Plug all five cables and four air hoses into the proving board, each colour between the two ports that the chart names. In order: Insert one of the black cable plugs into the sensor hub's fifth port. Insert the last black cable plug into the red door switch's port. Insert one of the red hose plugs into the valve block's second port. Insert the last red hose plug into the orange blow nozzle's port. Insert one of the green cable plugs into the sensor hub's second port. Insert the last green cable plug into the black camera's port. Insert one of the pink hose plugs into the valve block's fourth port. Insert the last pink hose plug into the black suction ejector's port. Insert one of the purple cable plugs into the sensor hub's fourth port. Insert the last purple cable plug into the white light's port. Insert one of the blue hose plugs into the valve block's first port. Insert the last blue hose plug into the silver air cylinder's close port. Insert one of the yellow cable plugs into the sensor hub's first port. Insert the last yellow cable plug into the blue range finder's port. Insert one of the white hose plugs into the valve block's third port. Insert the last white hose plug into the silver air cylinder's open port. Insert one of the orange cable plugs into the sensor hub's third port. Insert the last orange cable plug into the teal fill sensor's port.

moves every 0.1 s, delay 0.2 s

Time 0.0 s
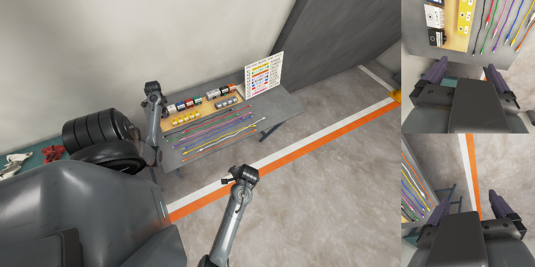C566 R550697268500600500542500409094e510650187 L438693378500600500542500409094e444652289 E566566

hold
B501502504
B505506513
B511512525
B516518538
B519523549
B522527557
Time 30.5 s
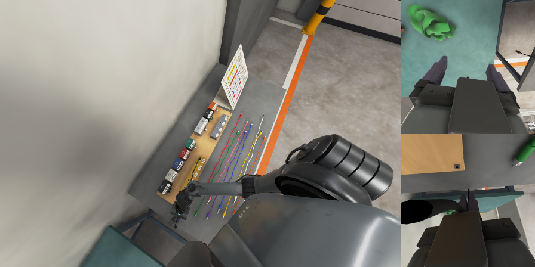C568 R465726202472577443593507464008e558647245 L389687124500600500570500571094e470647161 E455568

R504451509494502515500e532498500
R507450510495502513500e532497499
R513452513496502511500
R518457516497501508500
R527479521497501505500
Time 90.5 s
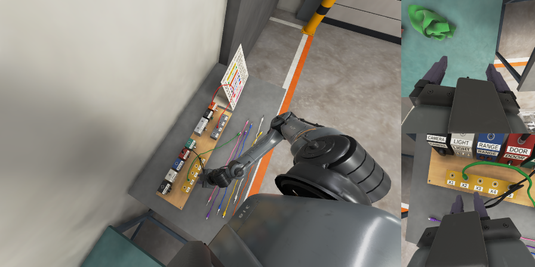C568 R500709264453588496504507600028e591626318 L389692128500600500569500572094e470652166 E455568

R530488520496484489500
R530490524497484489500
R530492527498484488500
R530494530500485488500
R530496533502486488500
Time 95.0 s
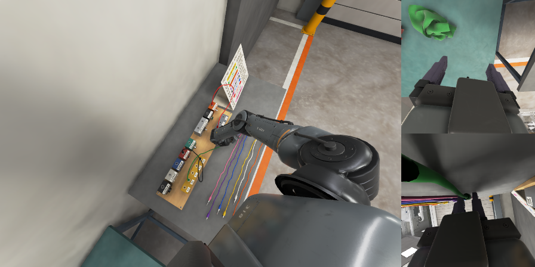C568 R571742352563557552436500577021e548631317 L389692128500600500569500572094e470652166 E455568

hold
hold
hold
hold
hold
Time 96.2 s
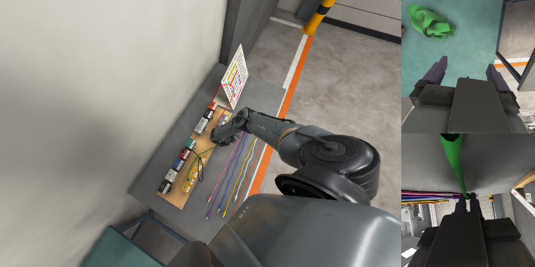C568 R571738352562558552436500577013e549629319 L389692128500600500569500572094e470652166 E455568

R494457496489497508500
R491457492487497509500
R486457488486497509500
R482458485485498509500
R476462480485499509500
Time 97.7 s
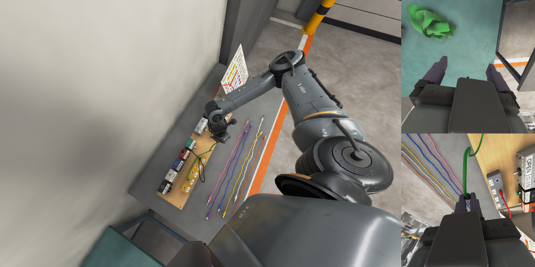C568 R526693314519598494433517572013e568587345 L389692128500600500569500572094e470652166 E455568

R456500465492508509500
R456500466493509509500
R456500467493509509500
R455499467494510509500
R455499467495511509500
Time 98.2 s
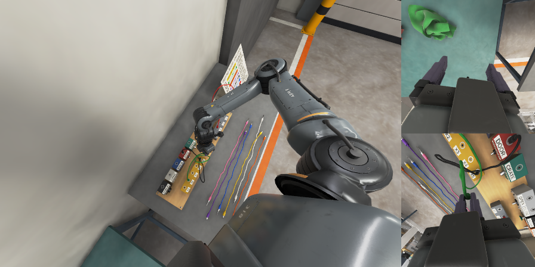C568 R506689291503598479442519580013e563587338 L389687124500600500570500571094e470647161 E455568

R456499467496511510500
R456500468497511510500
R456500469498512510500e480516489
R456500469499513510500e479516488
R457502470500513510500e479519485
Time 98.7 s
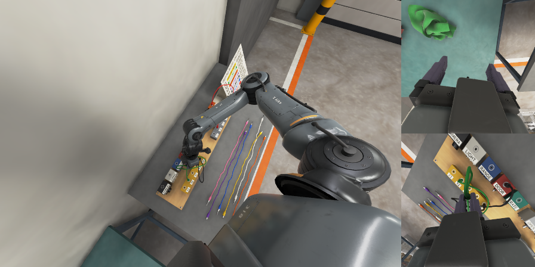C568 R478688271478594473459516590013e550598332 L389687124500600500570500571094e470647161 E455568

R458504471501513511500e480522482
R459507472502513511500e481523479
R460510474503513511500e481524476
R463516476504513512500e483525474
R467523478504513512500e483524472
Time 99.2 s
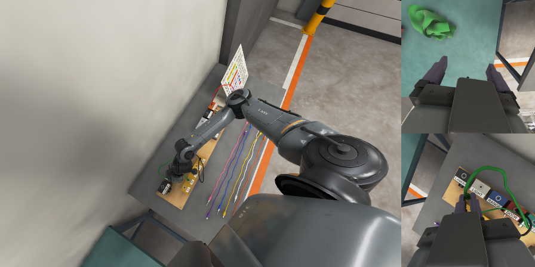C568 R455696261457588481477509597013e538613329 L389692128500600500569500572094e470652166 E455568

R475530484504511510500e485521473
R483536491504507507500e487517475
R492531496503504504500e491511481
R498521499e496506489
R500512501
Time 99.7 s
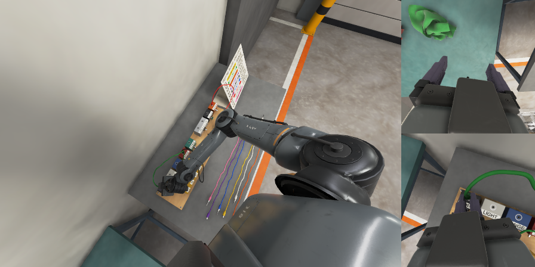C568 R442707247440580498497500600013e530621307 L389687124500600500570500571094e470647161 E455568

hold
hold
hold
R501507500
R501512500
R500511499
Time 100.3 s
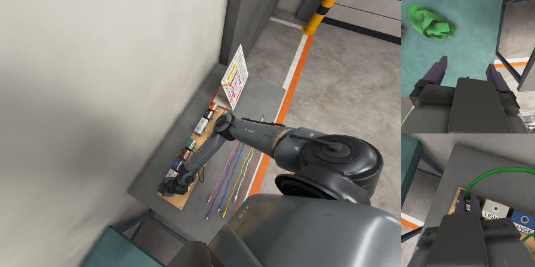C568 R441715252440580498496500600013e527627310 L389692128500600500569500572094e470652166 E455568

R500507500
R501506501500500499500
R501506501
R501505501
hold
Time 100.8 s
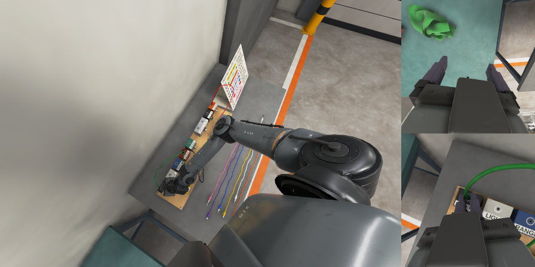C568 R441720252440580498496500600013e527629308 L389692128500600500569500572094e470652166 E455568

hold
R502506501
R504509501501500498500
R505512501501500497500
R507513501501499496500
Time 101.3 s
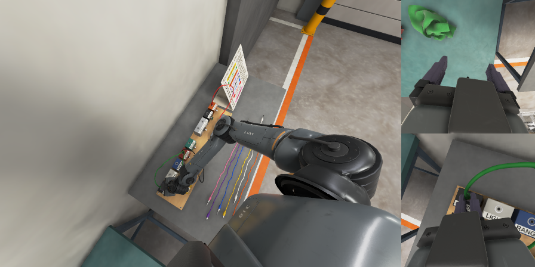C568 R441721252440580497496500600013e527629308 L389692128500600500569500572094e470652166 E455568

R507511501
R506509501
R502504501500500499500e497499500
R499499500500501501500
R498498500
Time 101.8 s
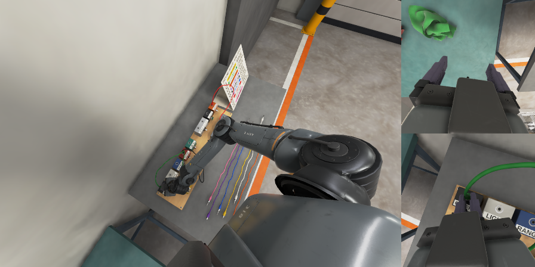C568 R441722252441580497496500600013e527630308 L389692128500600500569500572094e470652166 E455568

R498498500500500500500
hold
hold
R499499500
R499500500500500500515
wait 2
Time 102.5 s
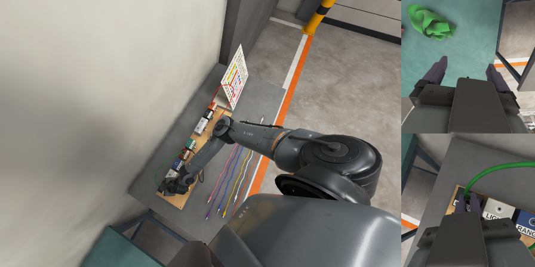C568 R441722252441580498496500600013e527629308 L389692128500600500569500572094e470652166 E455568

R500501500
R503499500
R508490501500500501500
R515479502
R527472506501499499500e517488526
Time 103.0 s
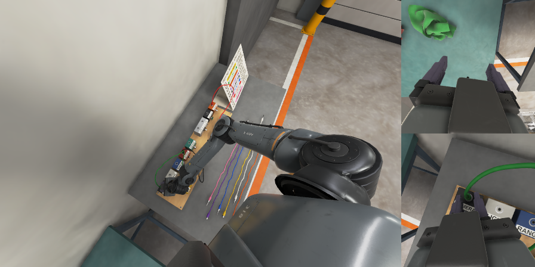C568 R441721251440580498496500600028e528628309 L389692128500600500569500572094e470652166 E455568

R535470511502499497500e521484530
R540474517503497494500e525483529
R542479521505495491500e527484526
R543484526507494489500e527486522
R544489528507494488500e525487519
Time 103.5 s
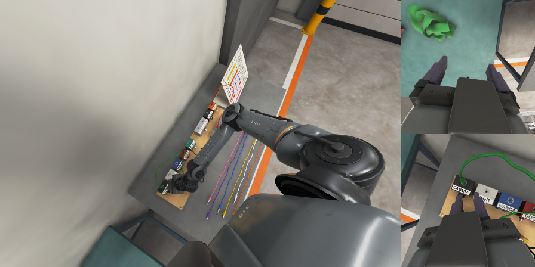C568 R457707256444583498493498600028e537622322 L389692128500600500569500572094e470652166 E455568

R544493530507493488500e523487516
R543495532507493488500e521487514
R543498534507494488500e518486512
R543500535508494487500e516486511
R542501535508494487500e515486510
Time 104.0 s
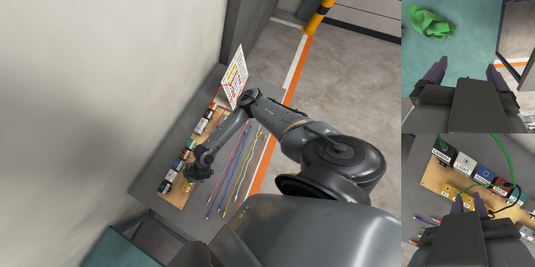C568 R481701272462592504479487597028e551614332 L389692128500600500569500572094e470652166 E455568

R542502535507494487500e515486509
R543502536507493487500e516485509
R543501536508493487500e516487508
R542501536508494488500e516487507
R542501535507494488500e516486506
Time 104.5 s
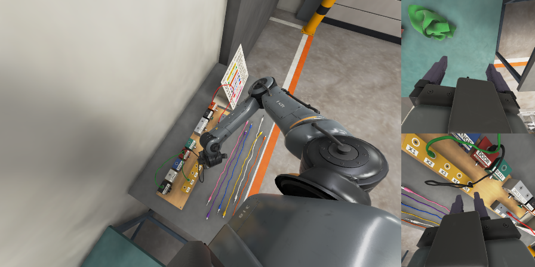C568 R504701292482597514464480591028e561606338 L389692128500600500569500572094e470652166 E455568

R542500536507494487500
R542500536507494487500
R542500535507494488500
R542500535508493488500
R541500535508493488500e516490501
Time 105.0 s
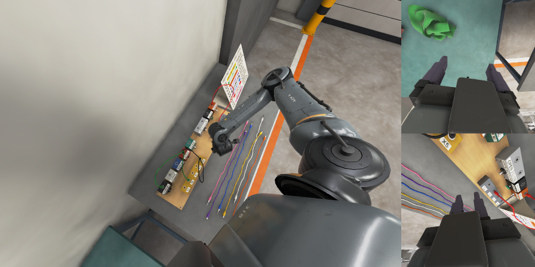C568 R529696306503596527449478583028e573593335 L389687124500600500570500571094e470647161 E455568

R540499535507494488500e517489501
R541499536507494488500e518490499
R541500535507494488500e517491499
R540501535508493489500
R540503535508493489500
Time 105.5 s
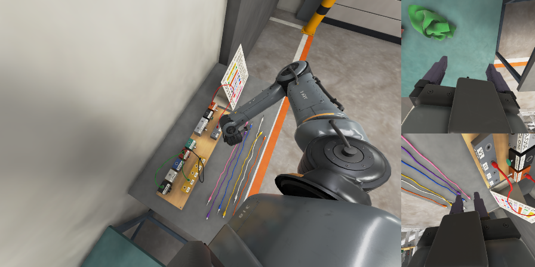C568 R550700332519589541433481572028e582592342 L389692128500600500569500572094e470652166 E455568

R540506534507494488500
R538510534507494488500
R535516533507494489500e508505495
R534522530507493489500e503512494
R529530526507493488500e494521495
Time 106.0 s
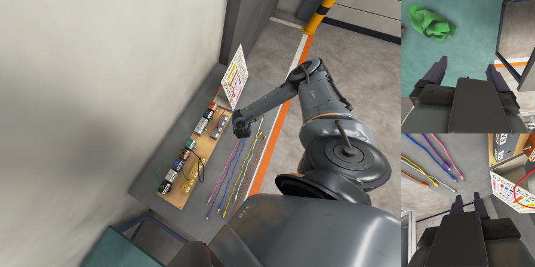C568 R571703352532576557421488560028e590590340 L389692128500600500569500572094e470652166 E455568

R522536522507493489500e483531494
R514540515506495491500
R508539510504496494500
R503531504502497497500
R500520501
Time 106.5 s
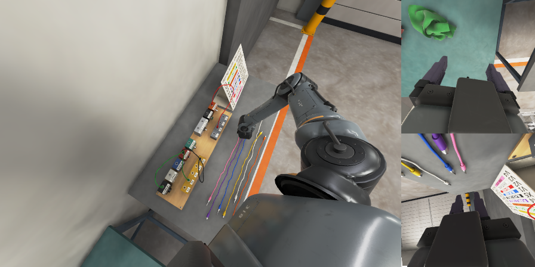C568 R586720366539560570413499550028e585603337 L389692128500600500569500572094e470652166 E455568

R499509500
hold
hold
R504509507
R508517515500501500500
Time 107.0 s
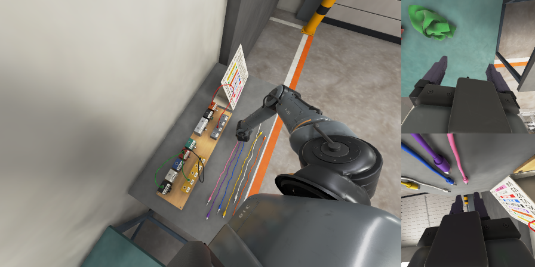C568 R587730368539557572412500547028e579612334 L389692128500600500569500572094e470652166 E455568

R509521515e495517489
R507523512e495520486
R505518507
R501512502
hold
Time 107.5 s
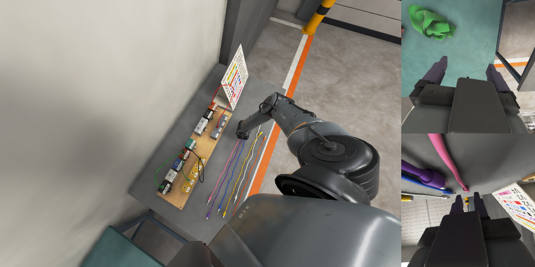C568 R591739374540557572412500548028e576619329 L389692128500600500569500572094e470652166 E455568

hold
R500501500
R500501500500501500472
hold
hold
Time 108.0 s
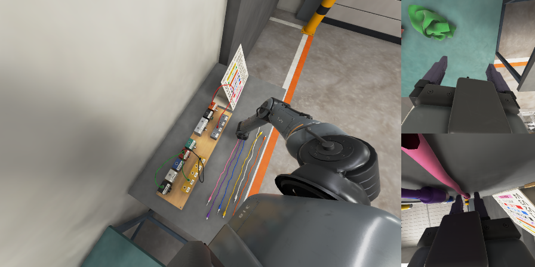C568 R591742375540557572413500549028e574622327 L389692128500600500569500572094e470652166 E455568

hold
hold
hold
hold
hold
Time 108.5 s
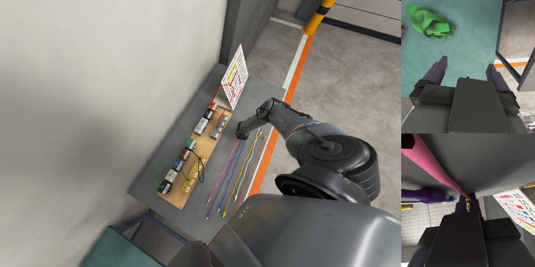C568 R591742374540557572413500549012e574622327 L389692128500600500569500572094e470652166 E455568

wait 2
R501488501
R501476501499502502500
R502468501499508505500
R501467499499514508500
R499471499498516510500
R499475500498515510500
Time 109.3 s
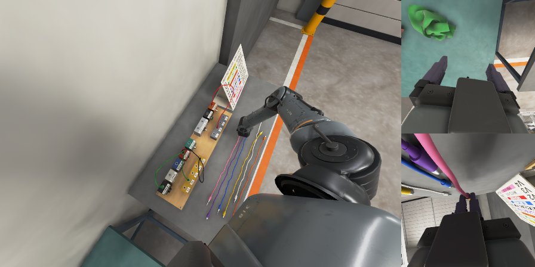C568 R591729374544561566419495559012e584609334 L389692128500600500569500572094e470652166 E455568

R499477499499515511500
R498477499500515512500
R496477500500515512500
R495477500499514512500
R494477500499513512500
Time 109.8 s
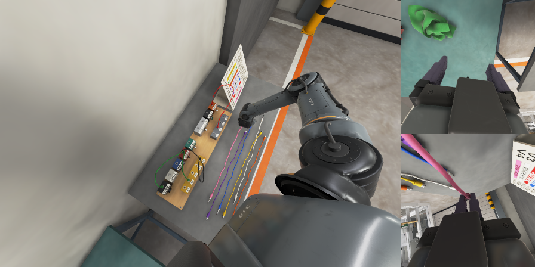C568 R590717374546572553439482577012e594599335 L389692128500600500569500572094e470652166 E455568

R493478500500513513500
R491478500500513514500
R489478501500513514500
R487479502500512514500
R484481503500511515500
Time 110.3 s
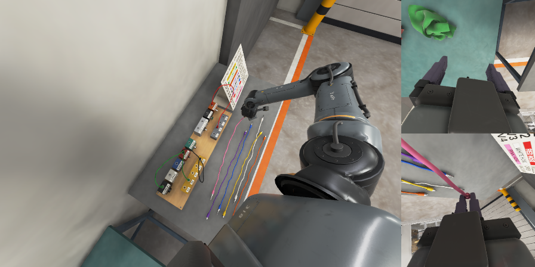C568 R585703373537584540470470591012e607585334 L389692128500600500569500572094e470652166 E455568

R481483503500510515500
R478485503500510516500
R475489504500510516500
R474493505500509516500
R473496506500508517500
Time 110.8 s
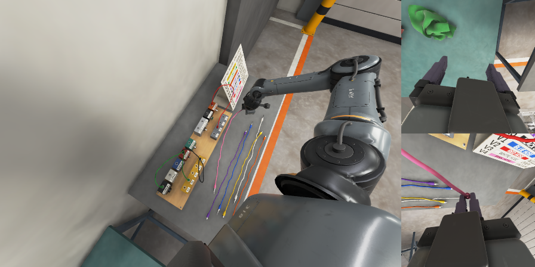C568 R574694375518592534499466594012e613578331 L389692128500600500569500572094e470652166 E455568

R472499505500508517500
R472503505499508517500
R472505505499507518500
R474507505499506518500
R475510504498506518500
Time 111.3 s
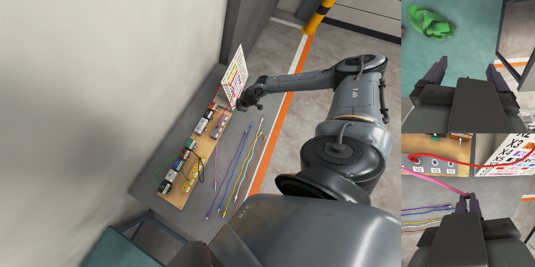C568 R560694378495595532522470593012e614577331 L389692128500600500569500572094e470652166 E455568

R477514503497506518500
R480517503497505518500
R484519502497504518500
R486522501497504517500e490514504
R490528501497504515500
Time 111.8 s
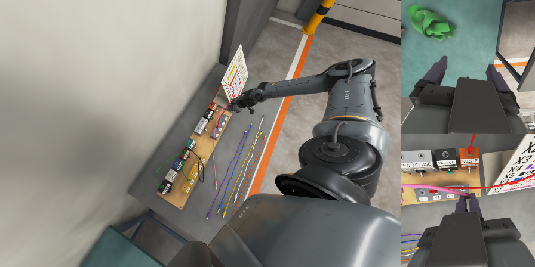C568 R547701380466590529540486590012e612581331 L389692128500600500569500572094e470652166 E455568

R492531502498503513500
R497528499498501507500
R500519499
R501509500
hold
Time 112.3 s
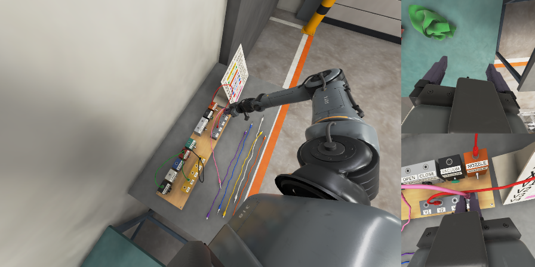C568 R545711374449582527547500588012e607587326 L389687124500600500570500571094e470647161 E455568

R500501500
hold
R500500500
hold
hold
